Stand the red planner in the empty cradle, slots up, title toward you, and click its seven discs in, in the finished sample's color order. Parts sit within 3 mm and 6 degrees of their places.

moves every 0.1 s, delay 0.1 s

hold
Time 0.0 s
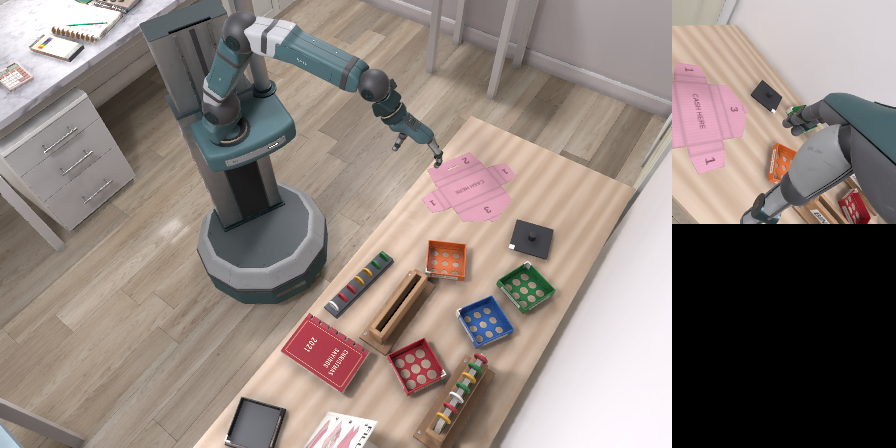C555 R537758476500600500589500454096t515488623i524605624m506606625e431694526

hold
Ri501500500
Ri502500500m501500500
Rm502500500
Rm502500500
hold
Ri501500500
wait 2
R500499500
R500496500e500496500
R500492500e500492500
R500488500e500487500
R500484500e500484500
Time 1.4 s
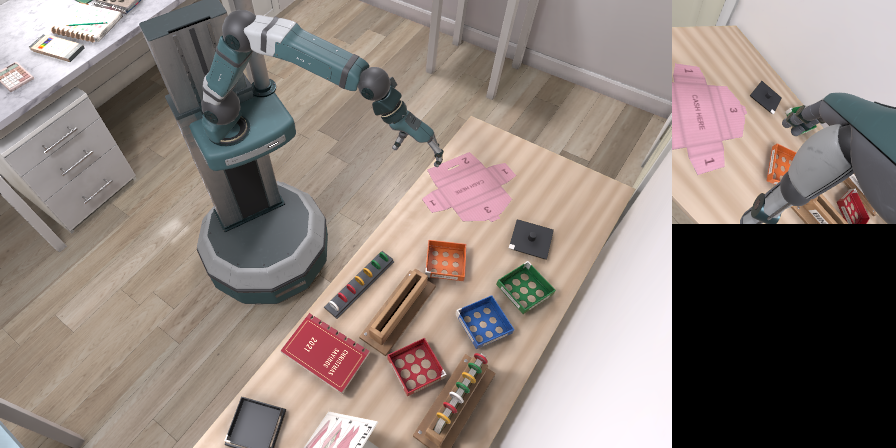C555 R537756476500600500589500454096t515488623i524605624m506606625e431691526

R500480500e500480500
R499477500e500478500
R499474500e499477500
R500474500e500478500
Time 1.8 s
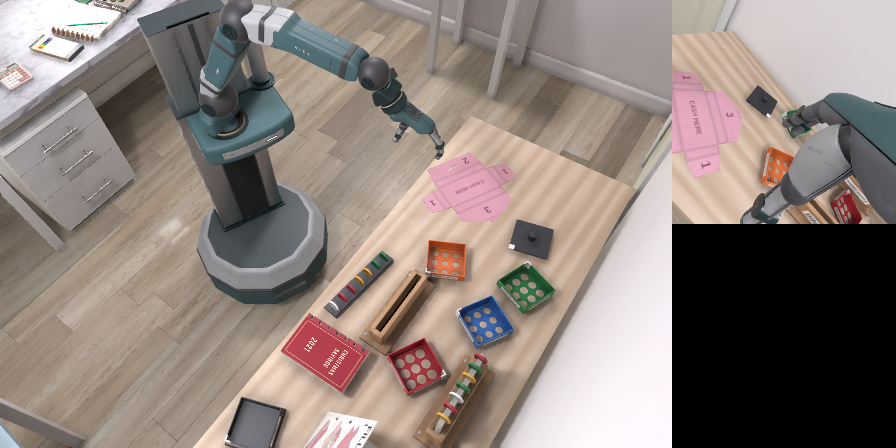C555 R536747476500600501589500454096t515488623i524605624m506606625e431682526

R500475500e500478500
R500478500e500478500
R500478500e500478500
R500479500e500479500
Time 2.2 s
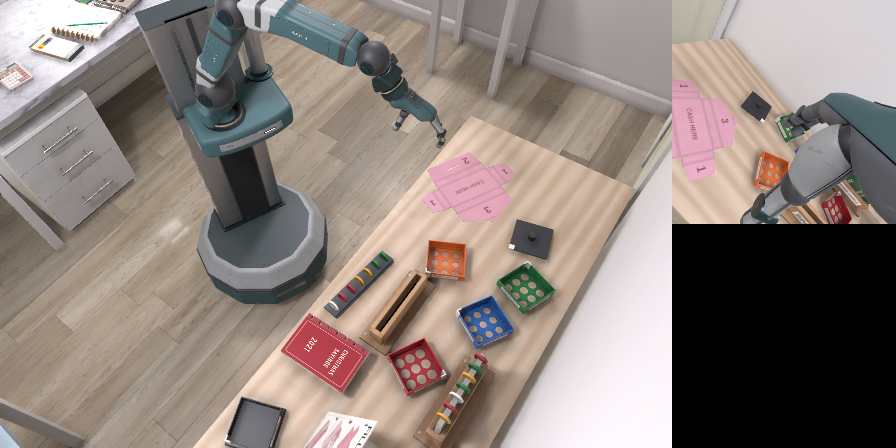C555 R536737476500600501589500454096t515488623i524605624m506606625e431673526

R500479500e500479500
R500479500e500479500
R500479499e500479500
R500478500e500479500
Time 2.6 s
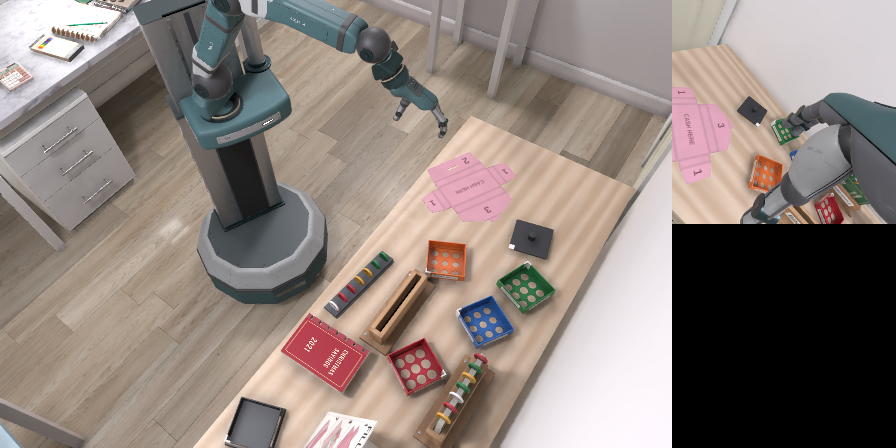C555 R537728476500600501589500454096t515488623i524605624m506606625e431664526

R500478500e500479500
R500479500e500479500
R499480500e500479500
R500480500e500479500
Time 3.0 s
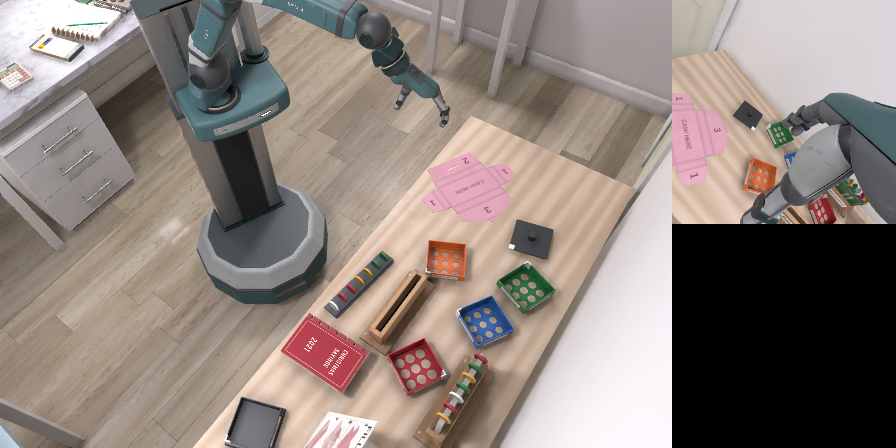C555 R537719476500600500589500454096t515488623i524605624m506606625e431656526

R500478500e500479500
R500478500e500479500
R500479500e500479500
R500480500e500479500
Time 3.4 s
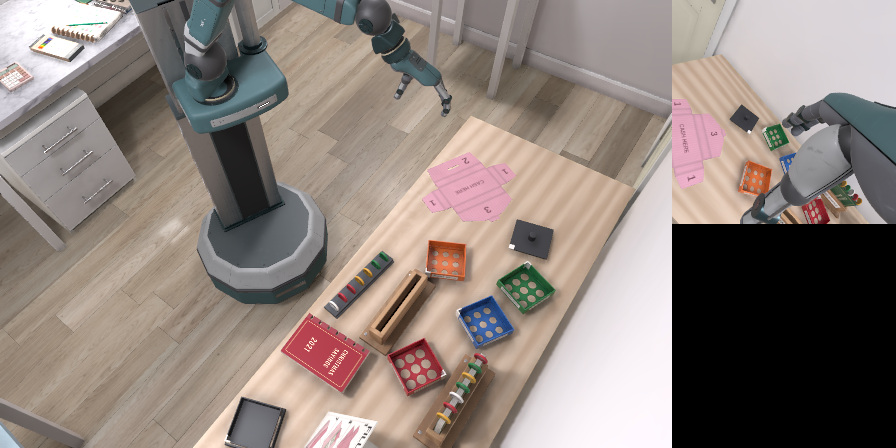C555 R537710476500600500589500454096t515488623i524605624m506606625e431647526

R500479500e500479500
R499479500e500479500
R499479500e500479500
R500480500e500479500
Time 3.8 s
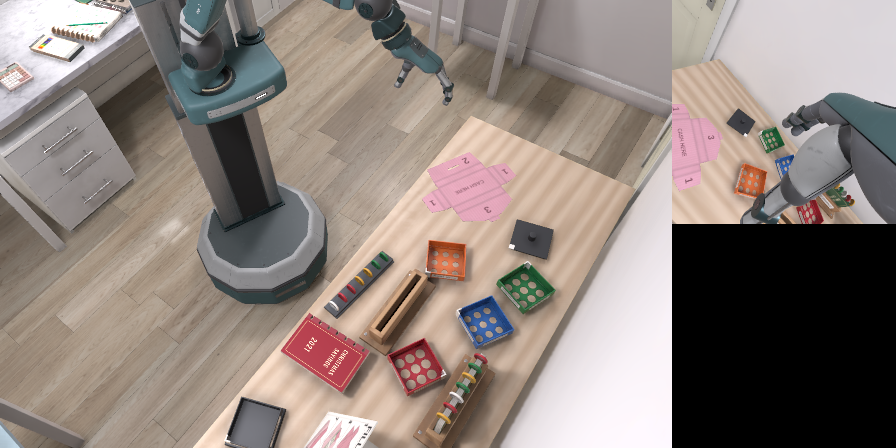C555 R536701476500600501589500454096t515488623i524605624m506606625e431638526

R500479500e500479500
R500479500e500479500
R500479500e500479500
R500479499e500479500
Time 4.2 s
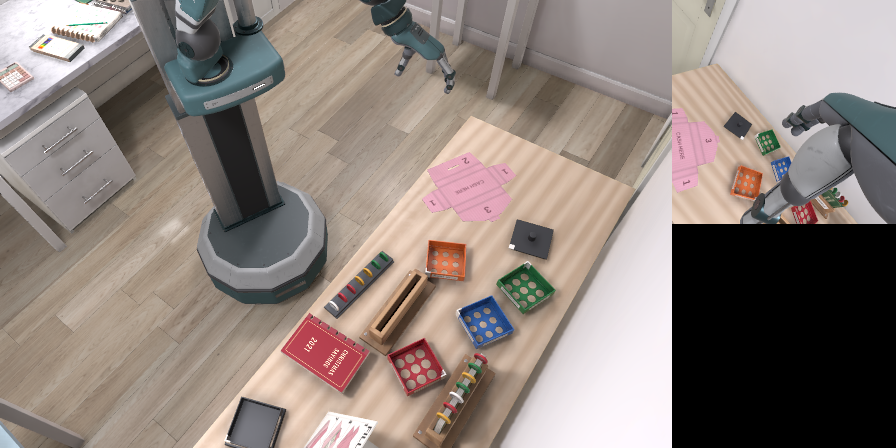C555 R537693476500600501589500454096t515488623i524605624m506606625e431629526

R500479499e500479500
R500479500e500479500
R499479500e500479500
R499480500e500479500
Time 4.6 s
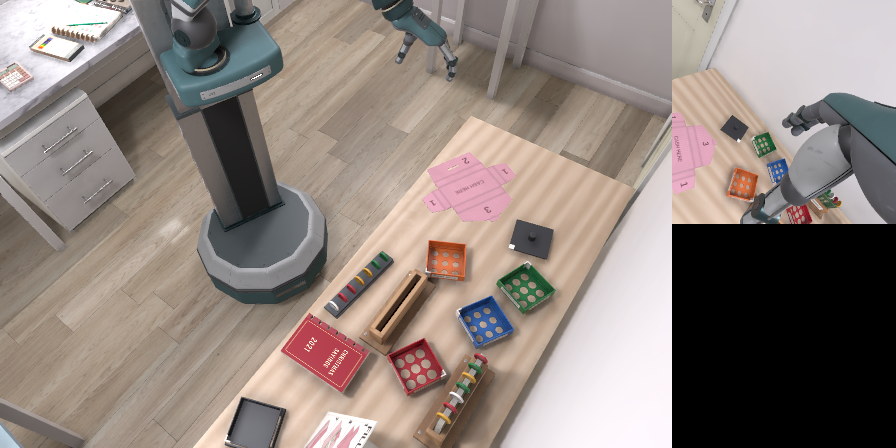C555 R537684476500600501589500454096t515488623i524605624m506606625e431621526

R500482500e500479500
R500486500e501480500
R500490500e501486500
R500494500e500493500
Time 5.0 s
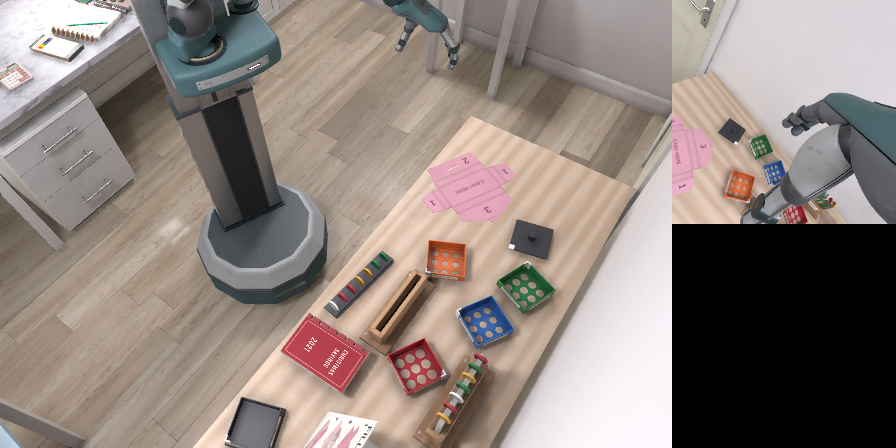C555 R537677476500600500589500454096t515488623i524605624m506606625e431613526

hold
hold
hold
hold
B501500498
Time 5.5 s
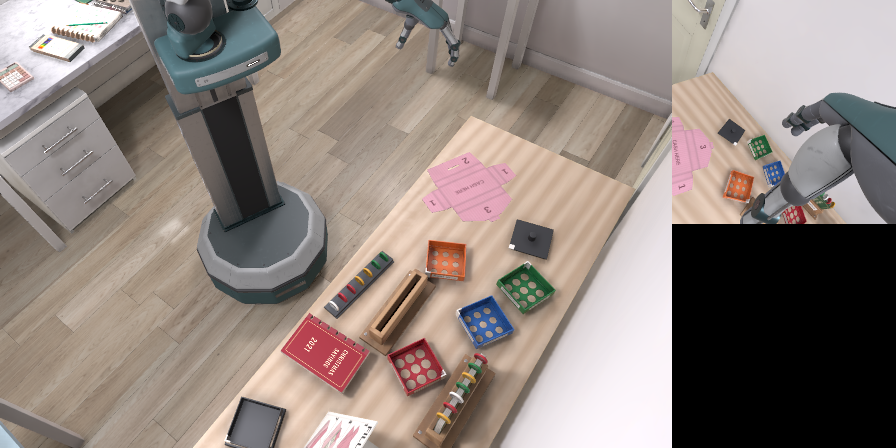C555 R537676476500600500589500454096t515488623i524605624m506606625e431612526

B508500492
B518500482
B529499471
R500502495 B538499460
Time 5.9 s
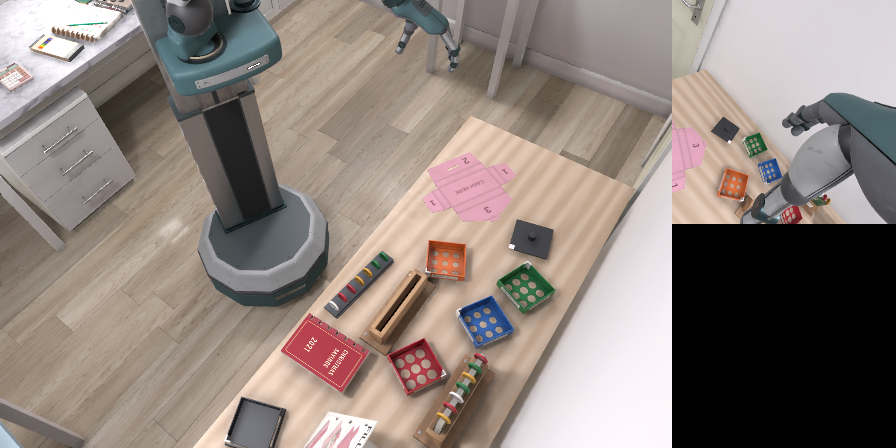C555 R536676464500600500587500450096t515488623i524605624m506606625e432612518

B547498451
B555497443
R500500498 B562496437
B566496434
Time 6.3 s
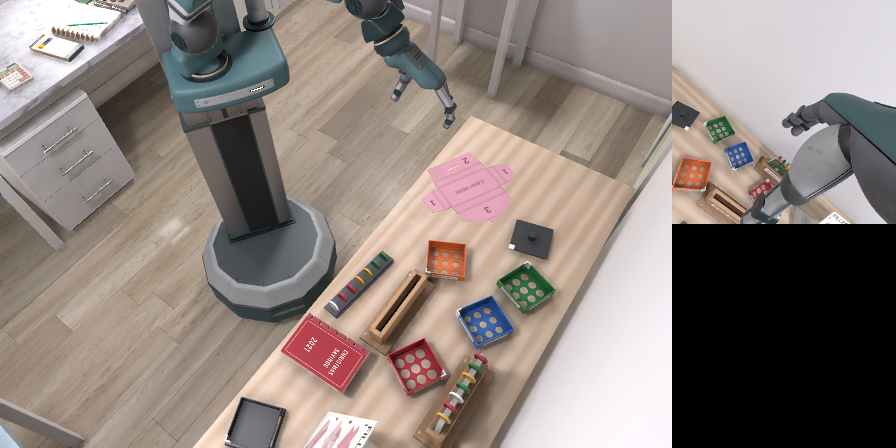C555 R527676421500600500577500437096t515488623i524605624m506606625e434612491

R499500498 B569496431
B570495428
B570495428
B569495430
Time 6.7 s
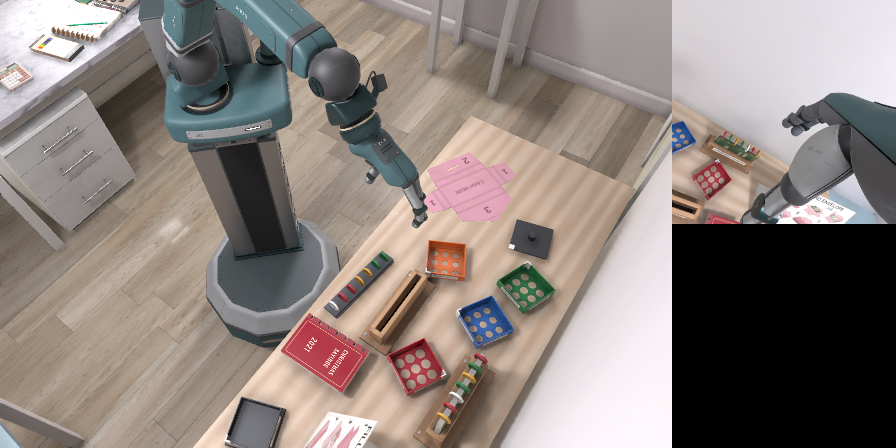C555 R507676368500600500562500422096t515488623i524605624m506606625e431612456

B565496436
B560496440
B552497447
B545498455
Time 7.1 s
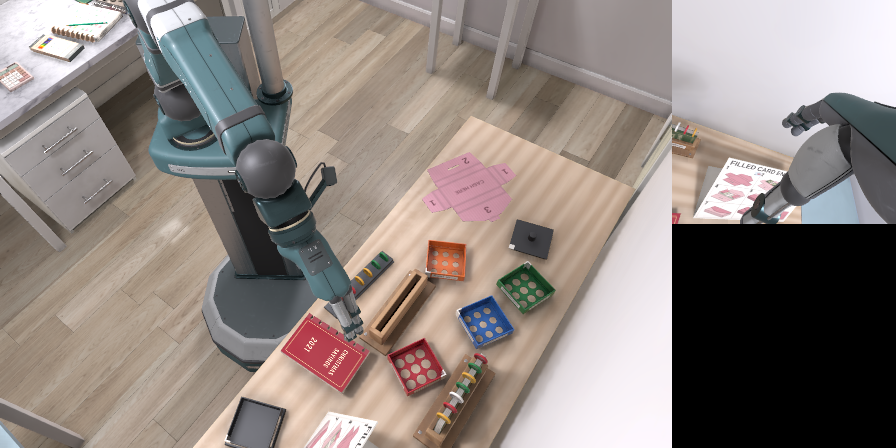C555 R481676326500600500547500412096t515488623i524605624m506606625e422612427

R500499502 B535498465
B525499474
B515499485
R501498503
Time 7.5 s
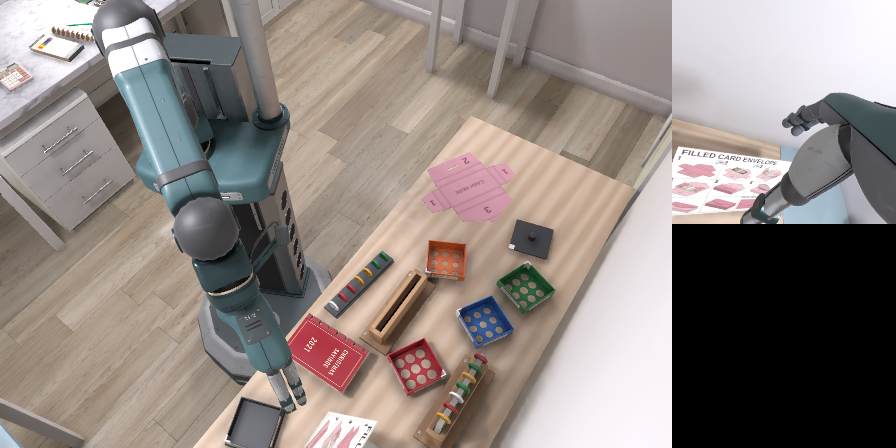C555 R467676309500600500540500408096t515488623i524605624m506606625e416612415

hold
hold
hold
hold
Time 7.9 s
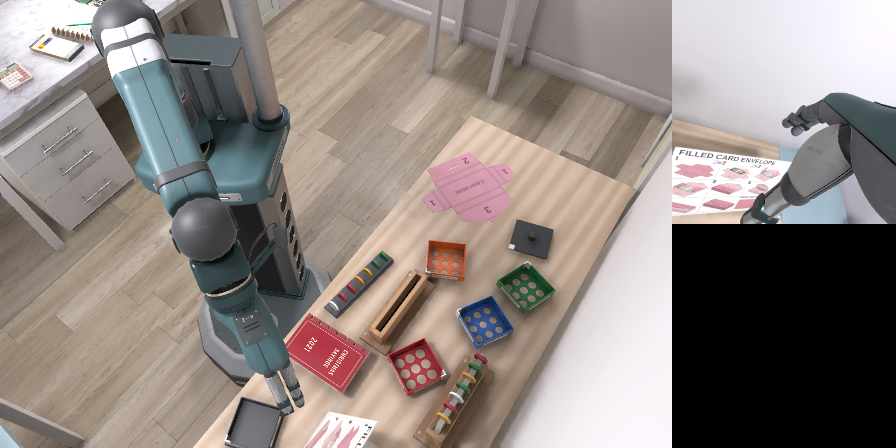C555 R468676310500600500540500409096t515488623i524605624m506606625e416612415

hold
hold
R501504503500498501500t500503501i500496501m500497500
R502511506501495503500t500511501i500485501m500488500
